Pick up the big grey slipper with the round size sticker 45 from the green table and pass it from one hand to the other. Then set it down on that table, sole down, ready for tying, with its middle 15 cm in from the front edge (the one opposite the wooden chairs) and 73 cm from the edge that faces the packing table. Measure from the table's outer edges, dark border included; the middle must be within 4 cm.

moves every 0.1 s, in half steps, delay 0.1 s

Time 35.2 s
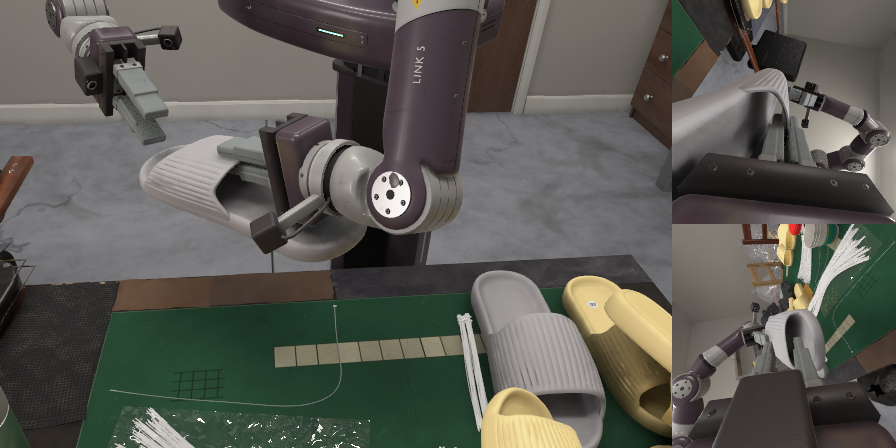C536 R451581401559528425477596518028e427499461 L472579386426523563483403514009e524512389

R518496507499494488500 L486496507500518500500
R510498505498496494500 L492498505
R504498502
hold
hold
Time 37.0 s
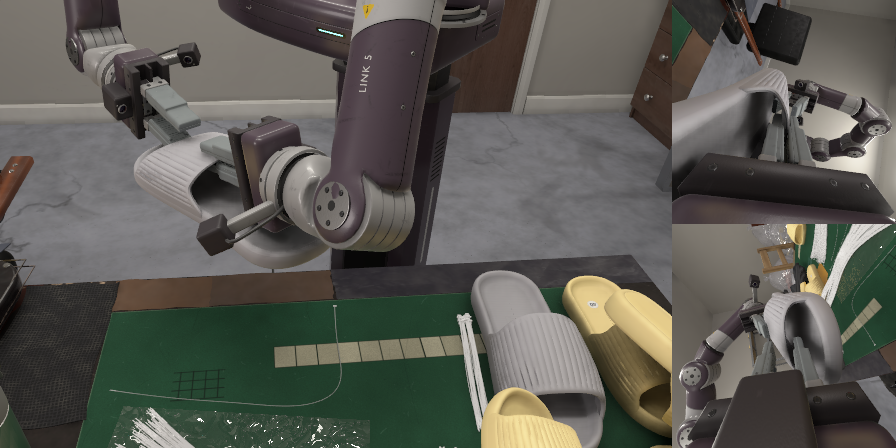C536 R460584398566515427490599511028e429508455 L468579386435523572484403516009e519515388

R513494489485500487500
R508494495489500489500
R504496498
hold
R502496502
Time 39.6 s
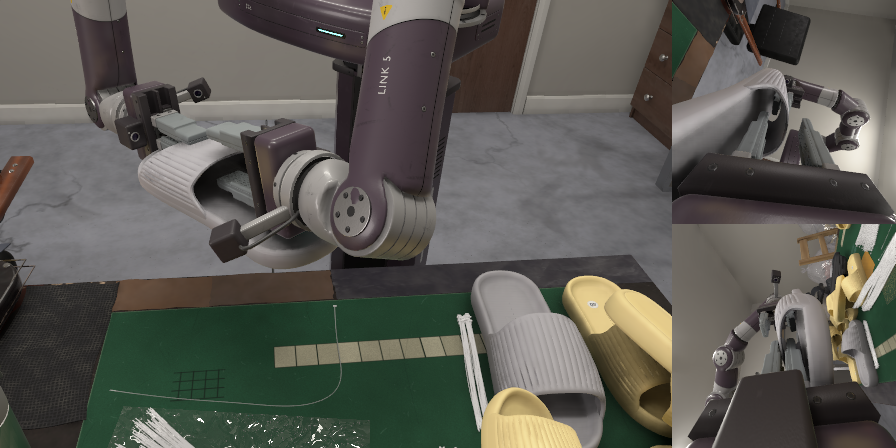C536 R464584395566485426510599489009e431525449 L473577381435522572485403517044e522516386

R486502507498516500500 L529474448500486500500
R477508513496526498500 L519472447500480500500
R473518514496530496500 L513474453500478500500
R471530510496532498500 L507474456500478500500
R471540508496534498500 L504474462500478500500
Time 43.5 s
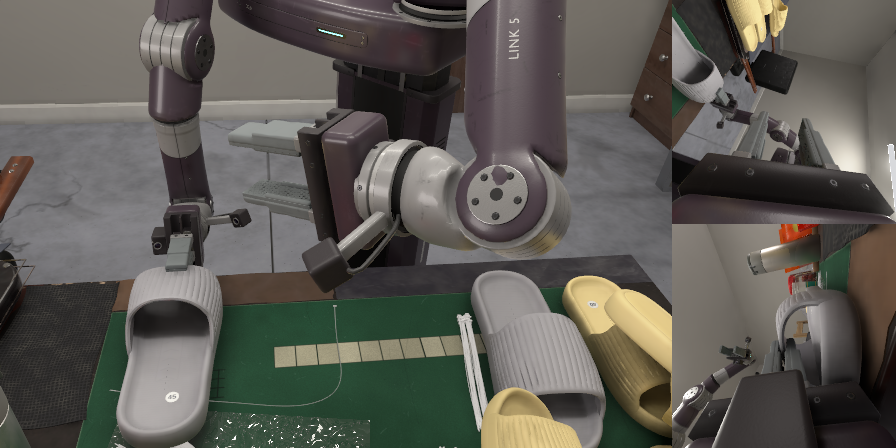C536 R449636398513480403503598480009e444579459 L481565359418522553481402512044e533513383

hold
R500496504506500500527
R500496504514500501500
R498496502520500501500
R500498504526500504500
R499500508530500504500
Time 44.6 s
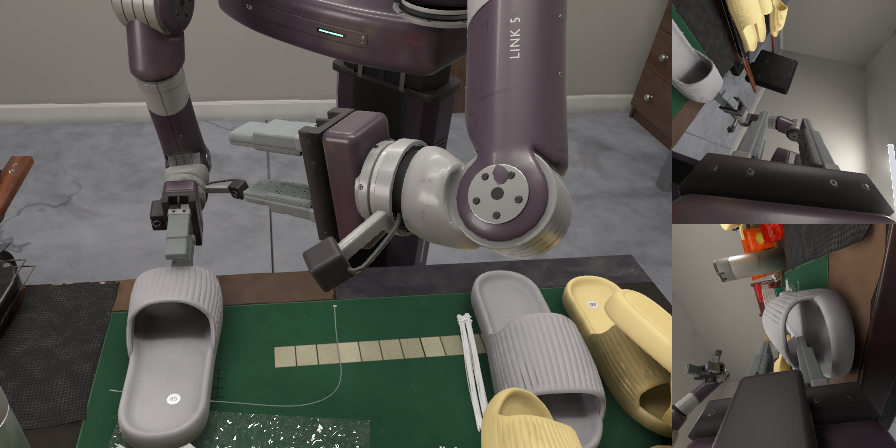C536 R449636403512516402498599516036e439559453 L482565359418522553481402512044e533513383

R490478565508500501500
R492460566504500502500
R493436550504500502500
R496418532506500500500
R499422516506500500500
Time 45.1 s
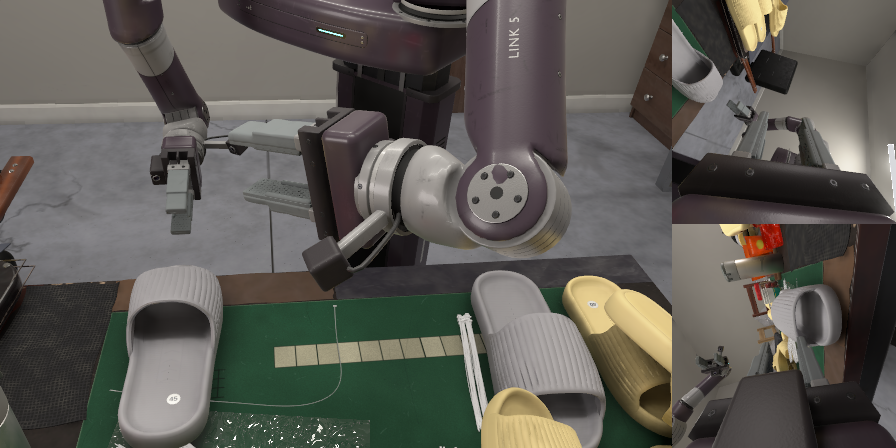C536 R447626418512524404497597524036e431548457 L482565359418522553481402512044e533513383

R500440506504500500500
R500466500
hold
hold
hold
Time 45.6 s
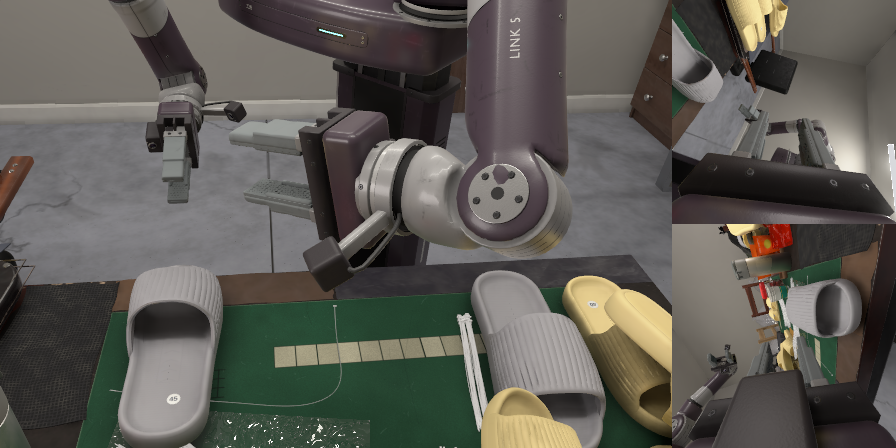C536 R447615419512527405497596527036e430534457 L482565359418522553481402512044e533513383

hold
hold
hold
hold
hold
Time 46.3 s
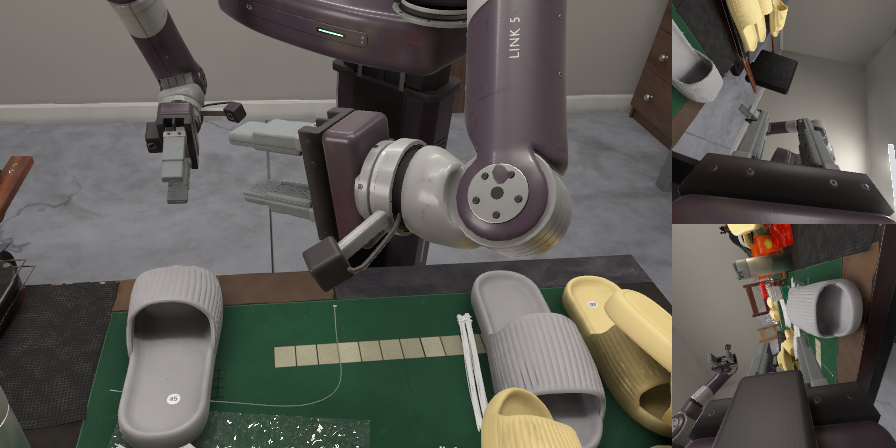C536 R447615419512527404497596527036e429534457 L482565359418522553481402512044e533513383

done
